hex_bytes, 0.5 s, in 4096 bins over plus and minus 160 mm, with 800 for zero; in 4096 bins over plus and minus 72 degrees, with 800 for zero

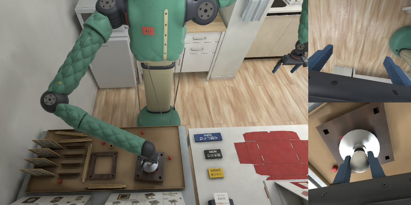R -64 1027 287, 0 100 1, -98 -1 21, 34. L 839 830 818, 0 100 0, -100 0 2, 110. Base. Camera 1146, -3 82 57, 100 3 0

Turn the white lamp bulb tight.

7FC8068057FA8089CBB9D800800800800800800000800800800
